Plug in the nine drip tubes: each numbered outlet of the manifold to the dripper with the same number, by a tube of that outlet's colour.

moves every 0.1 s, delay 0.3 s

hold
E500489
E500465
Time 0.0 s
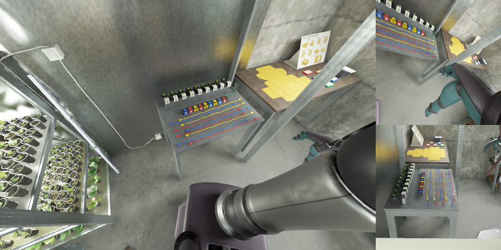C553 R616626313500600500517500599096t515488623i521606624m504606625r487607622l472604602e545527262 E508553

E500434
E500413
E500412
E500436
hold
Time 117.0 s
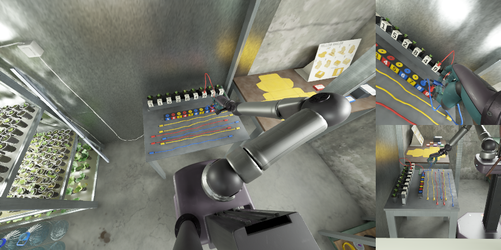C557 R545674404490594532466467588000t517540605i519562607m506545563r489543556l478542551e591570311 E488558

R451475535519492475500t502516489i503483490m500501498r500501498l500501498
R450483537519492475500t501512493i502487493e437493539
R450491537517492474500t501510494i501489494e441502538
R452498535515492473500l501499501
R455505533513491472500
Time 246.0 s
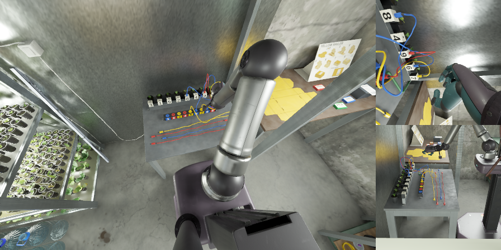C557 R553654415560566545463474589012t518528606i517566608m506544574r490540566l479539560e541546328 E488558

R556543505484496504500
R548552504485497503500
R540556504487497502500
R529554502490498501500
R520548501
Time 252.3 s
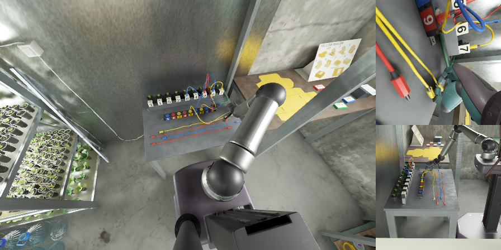C557 R589712419549584523458500591002t517534606i518558607m506544564r490541558l479541552e574589342 E488558

Ri501496498r500501500
Rm500500501
hold
hold
R499487499500501500500t500504498i501495497l500500501
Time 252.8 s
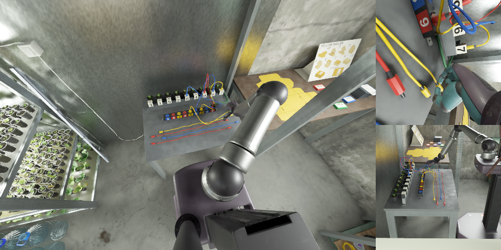C557 R589710419549584523458500591002t518534606i519558607m506545563r490542556l478542551e574587341 E488558

R498474499500501501500t501508496i502491495m500500501r500500501
R494456500501503503500t501512494i502487493r499500500
R490444501502505507500m500500499
R485435501504508512500t501513494i500487492l500500499
R481432502506512517500r500501499
R477434502508515522500t504512495e505460467
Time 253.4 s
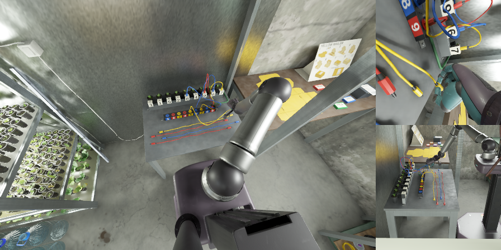C557 R588701419548585522460499592001t517535605i522557607m506545564r490542557l478542552e573581340 E488558

R472439503509516524500i498487492e505466469
R468444503510516525500
R462449503511516525500
R456454503512516526500t504514493i500485490
R450458504513515525500t505517491i501483487
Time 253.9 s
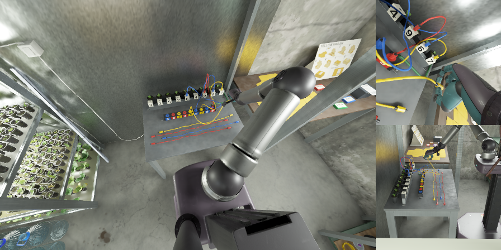C557 R580676421530592524479482596000t516535605i522557608m506545563r490543556l478542551e572564329 E488558

R444464504513515525500t505520489i502480485
R439469505512515524500t505523486i505478483
R435475506510515524500t503519490i504482487m500501499r500500499l500501499
R433479506508514524500t502514493i503485490m500501498r500501498e482498512
R431484506508514524500t501512494i503487491m500500499
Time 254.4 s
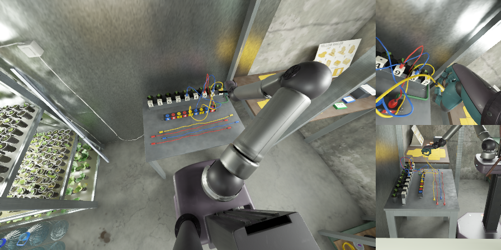C557 R560659424504593537510463592001t518535606i519557608m506545563r490543556l478542551e571556321 E488558

R430488506509514524500
R429493506511514523500m500500501r500500501
R429496506512514522500e485526534
R429499506512514523500e483532538
R429502505511515524500e479537540
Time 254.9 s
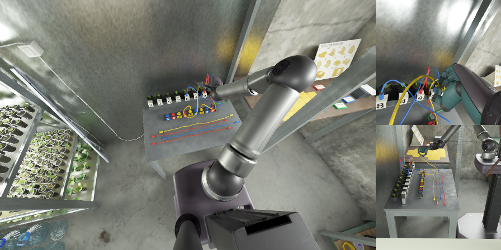C557 R532652428483585550541459582001t518535606i518557608m506545562r490544555l477543550e564555326 E488558

R431504505510515525500e474541541
R432507505509515526500e469545541
R435510505509515526500e466548539
R437513505510516526500
R438517505511516526500
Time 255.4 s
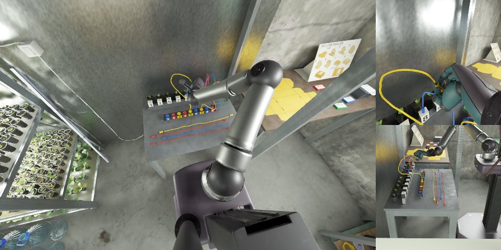C557 R503651432471568568568465564001t518535606i518557608m506546562r490544556l477543550e557567341 E488558

R438521505512517525500
R439529505511516523500
R441536504511515521500
R449545503509512516500
R460549502507509512500
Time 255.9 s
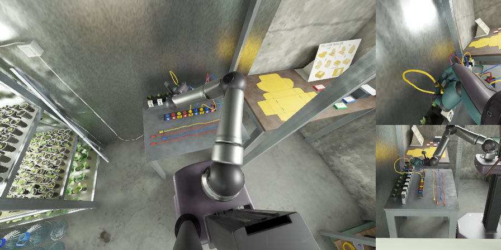C557 R481655435467547582588483545001t518535606i518557608m506546562r490544556l477543550e541587356 E488558

R474545501
R485537500e478535498
R494526499t502515492i504484488r500499500l501499501
R498518499500500501500t501512494i503486490
R500511499
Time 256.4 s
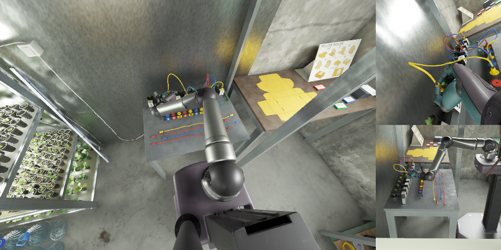C557 R461672438473530591596499529001t518535606i518557608m506546562r490544556l477543550e519610361 E488558

R501507500
R501504500
R501503500
hold
R501500499
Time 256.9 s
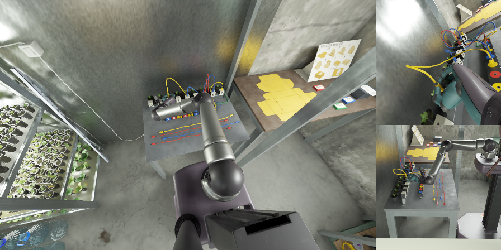C557 R459681438473529592596500528001t518535606i519557608m506546562r490543556l478542551e515618361 E488558

hold
hold
hold
hold
hold
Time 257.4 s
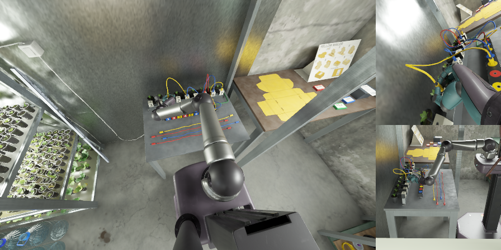C557 R459682438473529592596500528001t518535606i519557608m506546562r490543556l478542551e515619361 E488558

hold
hold
R502499499
hold
hold
R502499500
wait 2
R502501499501500499500
R503502499502500498500
R503503499
R502504499502500498500
R502504499
R501505499
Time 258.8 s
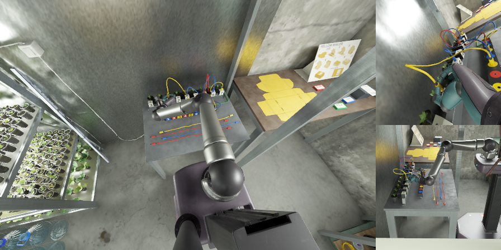C557 R460682438473529592596499528001t518535606i519557608m506546562r490543556l478542551e515619361 E488558

R501505499
R501505499
R501505499
R501505499
R501506499t501514494i503485489
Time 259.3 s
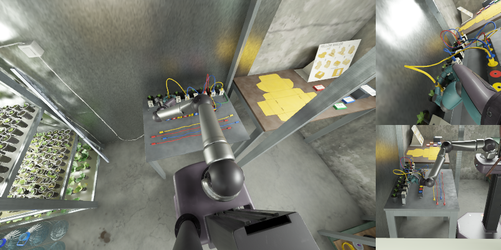C557 R460684438474528592596497528001t518535606i519557608m506546562r490543556l478542551e514621360 E488558

R501507499t501517492i504482487
Rt501519490i504480484
Rt501522487i505478482
Rt502525485i506476479
Rt502527483i506475477
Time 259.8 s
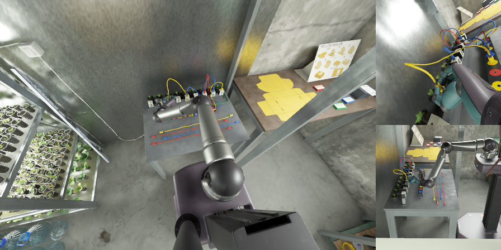C557 R460686439474528592596496528001t519535606i519557607m506546562r490543556l478542551e513622360 E488558

hold
hold
hold
hold
R499502498502500494500
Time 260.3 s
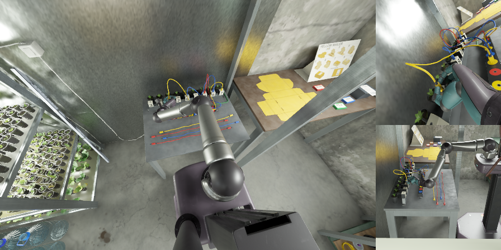C557 R460686439474528592596496528001t519535606i519557607m506546562r490543556l478542551e513622360 E488558

R498501497503500488500
R498500497503500488500
hold
R500502498501500497500
R501505498
R500507498
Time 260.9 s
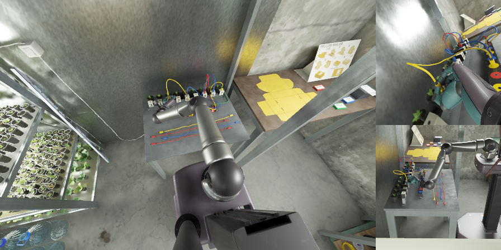C557 R460686438476528593595487528001t519536606i519558608m506546562r490543556l478542551e510623360 E488558

R500510498
R499513497
R498515497t501525483i506474476
R498517496t502526480i506474480
R498518496
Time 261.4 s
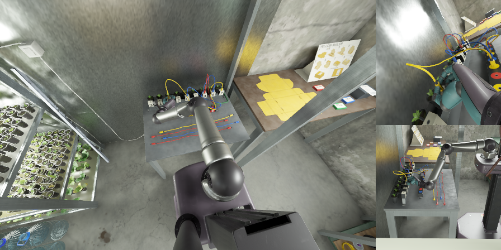C557 R459686439477527594595484528000t520536606i519558608m506546562r490543556l478542551e509624360 E488558

R498515496
hold
hold
hold
hold
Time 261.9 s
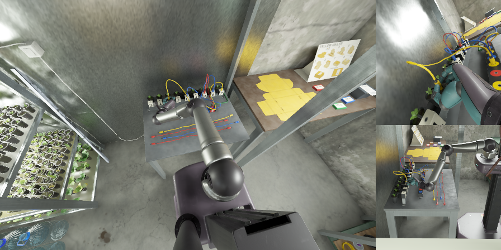C557 R459689439477527594595484528000t523539605i518559608m506546562r490543556l478542551e507626359 E488558

R501504498t499518488i505478486
R502498500t499507496i501491496
R502497500t500499500i500501500
R502496499t500497500i500503500
R503489491t501495501i500504500
R505479481t497491502i499506499m500499505r500498503l500499504
R506463471499498500500t495492503i499505500m500499506r500498506l500499503
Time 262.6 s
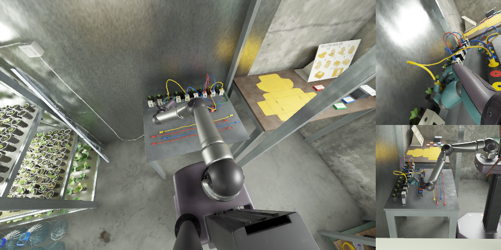C557 R459688439477528593595484528000t523538605i518560608m506546562r490543556l478542551e508625359 E488558

R506451465498496500500t495495501i500502500m500500506r500500505l501498506
R503442462495492499500i500499500m500500506r500500503l500499503e532446504
R500438460492488498500t498500499m500499505r500500502l500500503e536440500
R495439457489483497500m500499504r500500502l500500502e541438496
R492442453487479496500r500500502
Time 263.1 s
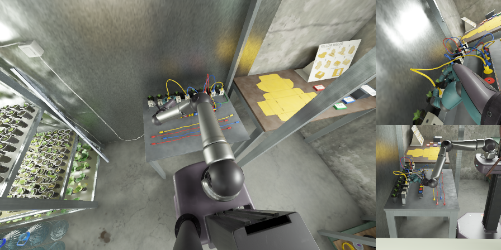C557 R460679431475529592594485530012t519528607i517567608m506545568r490541561l478540555e514616361 E488558

R489451447485477494500r500500502
R486460441485476493500m500500501l501500501
R484470436486475491500r500499501
R482479434486475491500r500499501
R482488433487475490500r500499501l500500501e515467484
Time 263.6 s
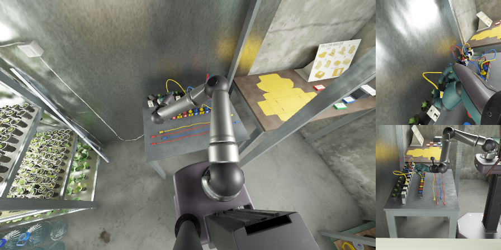C557 R457657414457543580585488552011t517528606i517566608m506544573r490541564l478539558e528591359 E488558

R481496432487475489500e510475487
R481505432489475488500e503482491
R481513433489474487500e496487493
R482523437490474486500e490495498
R482531441491474486500e485502502
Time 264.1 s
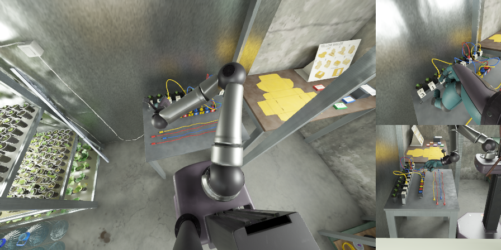C557 R450649390443561555564491577011t517528606i517566608m506543574r490540566l479539559e536574352 E488558

R484541447492475485500e480511507
R485549453493475485500
R487557460494475484500
R489562467496475485500
R491566474497477486500e472535513
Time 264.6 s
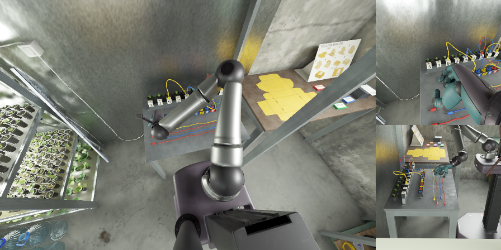C557 R441657364442578524532495595011t517528606i517566608m506543574r490540566l479539560e531572351 E488558

R494567479498481488500e472541513
R496562484499486491500e476543512
R498554489500491495500
R499541493
R500529495500498499500
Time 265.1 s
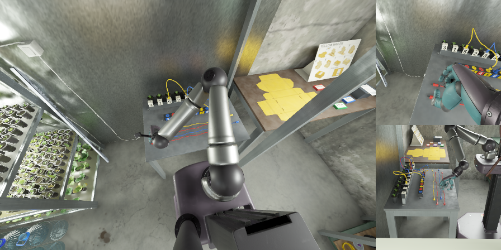C557 R436684348457590499495499600011t517528606i517566608m506543574r490540566l479539560e520584357 E488558

R501517498
R501510499
R501506500
R501504499
R501502499
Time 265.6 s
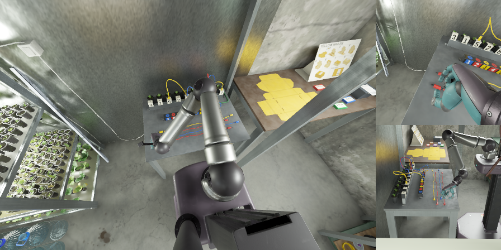C557 R435701344461592495487500599011t517528606i517566608m506543574r490540566l479539560e514596359 E488558

hold
hold
hold
hold
R501506506
R502512512
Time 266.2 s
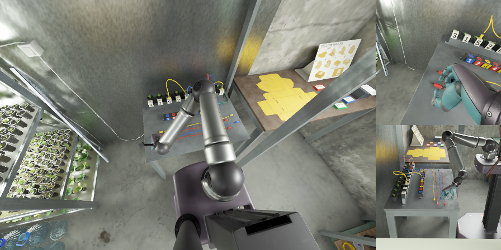C557 R435703345461592495487500599011t517528606i517566608m506543574r490540566l479539560e514598360 E488558

R503519515
R503522513
R502521507
R501518503
R501514500
R501511500e500513501
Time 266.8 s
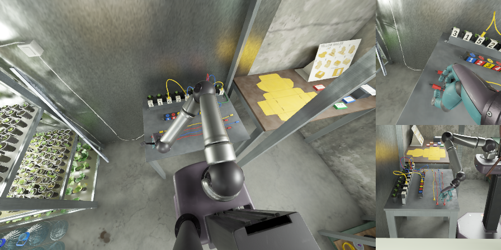C557 R436708348461592495487500599011t517528606i517566608m506543574r490540566l479539560e514601360 E488558

hold
R501503500
hold
hold
R501501500t500504501i501496501
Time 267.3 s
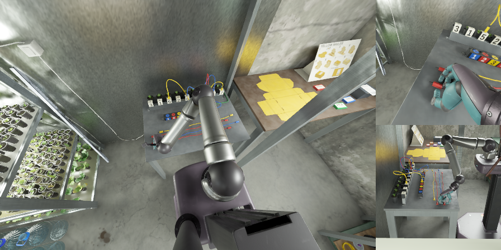C557 R436713349461592495487500599011t518528606i517566607m506543574r490540566l479539560e514606361 E488558

R501500500
Ri500496501
Rt499503500i500495500
Ri500495500
Rt499502500i500495500
Rt499499500i500499500
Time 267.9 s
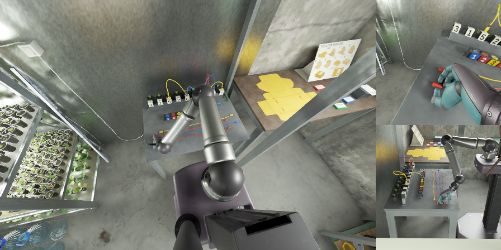C557 R436713350461592495487500599006t518531606i518562608m506544574r490540566l479539560e514606361 E488558

Rt500502498i501497498m500500499r500500499l500500499
R501498498t500505497i501494496m500500497r500500497l500500497
R501495498t501508496i502492495l501500497
R501491499t501505498i501494497m500500497r500500497
R501489499t500504499i500496499m500500497r500500497l501501498
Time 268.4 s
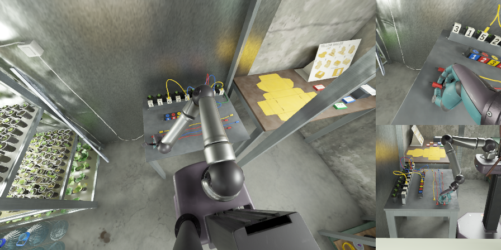C557 R436713350461592495487500599003t518533606i518558608m506544574r490540566l478539560e514606361 E488558

R501490499t500503500i500497500m500500497l501500498
R500493499m500500497r500500497l500500498
R500496500i501496498m500500497r500500497l500500498
Rm500500497l500500498
Rt501504498i501495498m500500497r500501498l500501498
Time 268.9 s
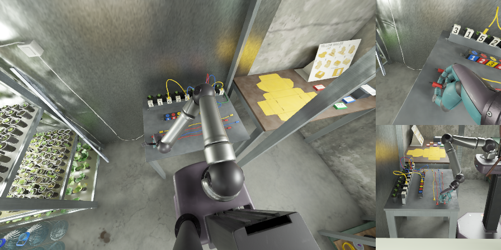C557 R436711349461592495487500599001t518534606i518558607m507544569r490540561l479540556e515604361 E488558

hold
hold
R504488500t501508496i501492496m500501500r499502500
R506475500501499499500t501513494i502488493
R509457503505499496500t501514493i502487492m500501499r500501499l500501499e505458493
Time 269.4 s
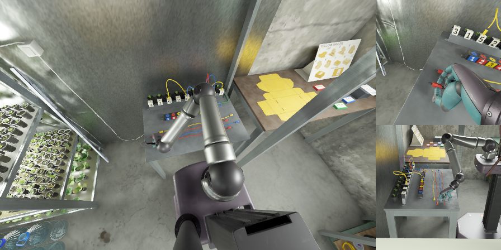C557 R436710350461592495487500599002t518534606i519557608m507544565r490541558l479541552e515603360 E488558

R512446505508499491500t502514493i503487492r500501499e500443487
R515441510513500485500e491434480
R518441514516500479500t502516491i501485491m500500499r500501499e484431473
R520446519518501475500t502519489i504483489
R523452525518501473500t502521487i504481487
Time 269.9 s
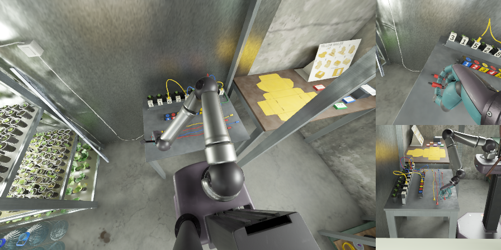C557 R438700350465594498486497599001t518535606i521557608m507545564r490542557l478542552e516592359 E488558

R526460531517503472500t503524485i505479485
R530468538516504472500t504526482i506477482
R533475543513504471500t504528479i506475479e491480484
R534481547511505470500t504527480e493489490
R536487550509505469500t504525483i506476482l500500499
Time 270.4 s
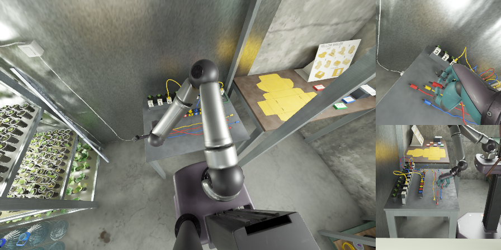C557 R447679360497598520483480597001t518535606i519557608m507545563r490543556l478542551e509568348 E488558

R536492551508506468500t504527480i507474479
R537497551506505468500
R536501550504505468500
R536505550502504468500
R536508549499503468500
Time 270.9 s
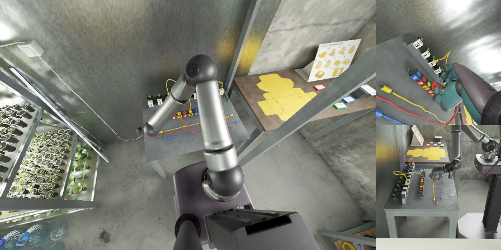C557 R463671379538587532479474594000t519536606i518557608m507545563r490543556l478542551e505563343 E488558

R535513547498502468500
R536518545496501468500
R537528542496500470500e488545518
R536537538495499474500
R531543528496499481500
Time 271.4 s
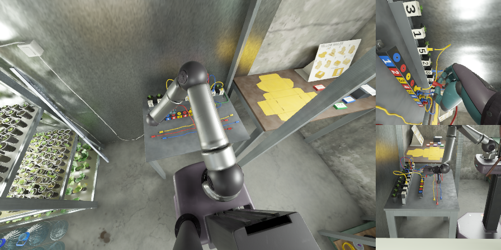C557 R478673398573561530475483595000t519536606i518557608m507545563r490543556l478542550e500570346 E488558

R523542518497499488500
R513535508
R507526503
R503517500t503523484i506476482r499500499
R502511500t502519488i505479486m500501498r499501498l500501499
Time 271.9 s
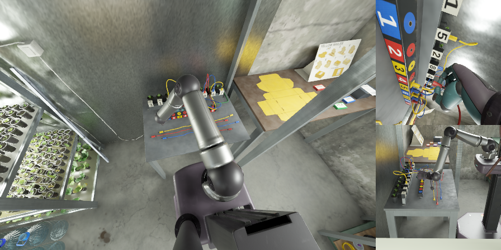C557 R492686412590536526472499596000t519536606i518557608m507545563r490543556l478542550e496588353 E488558

R501507499t502516491i504483489
R501505499t501512493i503486492
hold
Rm500500501r500500501l501499501
hold
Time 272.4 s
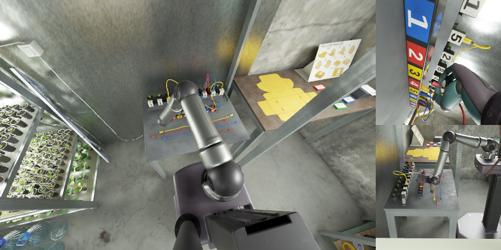C557 R494693413590534527471500596000t519536606i518557608m507545562r489544555l478542550e494595354 E488558

R501499500
hold
hold
hold
R501501498
R501502498499500501500
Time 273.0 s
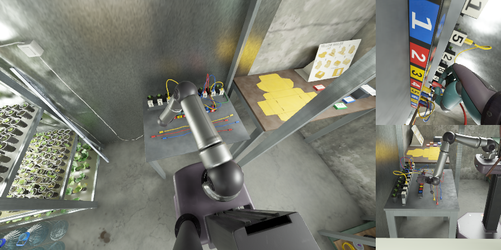C557 R494695413590534527471500596001t519535606i518557608m507546562r490544556l478542550e494596354 E488558

R501504497498500501500
R501504498
R501504499
R501505499
R501505499
R501505499
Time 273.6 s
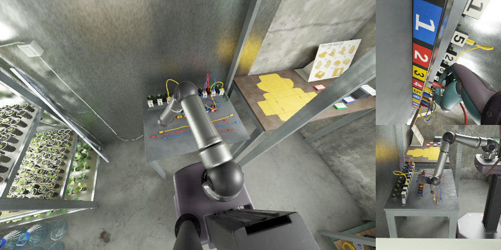C557 R494696413590535526471501596001t519535606i518557608m507546562r490544556l478542550e495596354 E488558

R501505499
R501506498t501516491i504484489m500499501
R501507498t502519489i505481487
R502507497499500500500t503522486i505479484
Rt504524485i506477482
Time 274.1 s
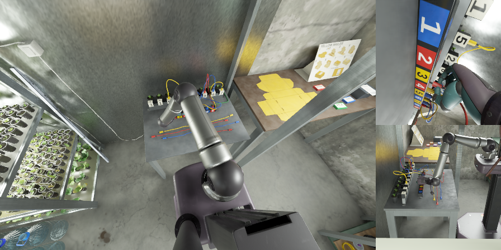C557 R494698413590535526471501596001t518535606i518557608m507546562r490544556l478542550e494598355 E488558

Rt504526482i507475479
R501504498t504527481i507474478
R501504498
hold
hold
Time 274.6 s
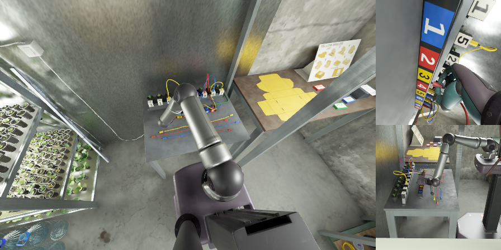C557 R494699413590535526472501596000t518536606i518557608m507545563r490544556l478542550e494599355 E488558

hold
R501504496503500501500
R501505496506500502500
R502507495
R502509495
R502511495501500500500
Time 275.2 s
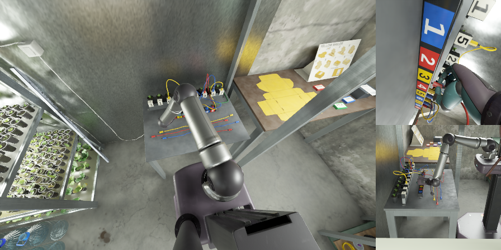C557 R494699413590536526472501596000t518536606i518557608m507545563r490544556l478542550e494599355 E488558

R502513495
R503515494
R503516494
hold
hold
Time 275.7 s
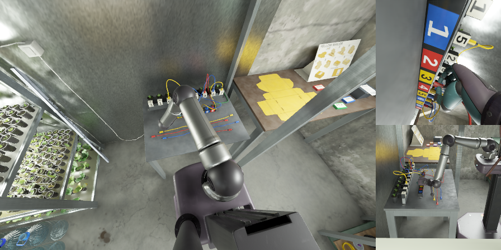C557 R494700413589535528472494596000t515537605i518558608m507545563r490544556l478542550e493601355 E488558

hold
hold
hold
R502504497t507522484i506473481
R501499500t503511494i503486493
R501498500t500499500i500499500
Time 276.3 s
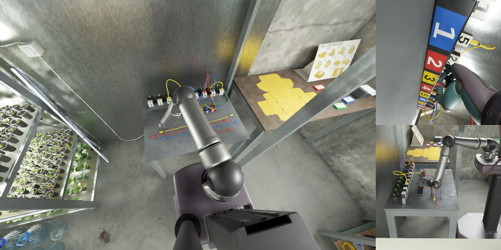C557 R494701412589535528472494596000t514538605i518559608m507545563r490544556l478542550e492603355 E488558

R499497499t499498500i499502500
R492492495t499496500i498504500
R485482491t501492502i499507499m500499504r500499502l500499501
R486465486500500501500t503492503i499506499m500498507r500498505l501498505
R496452483499500503500t503495500i499503499m500498507r501496505l500498504
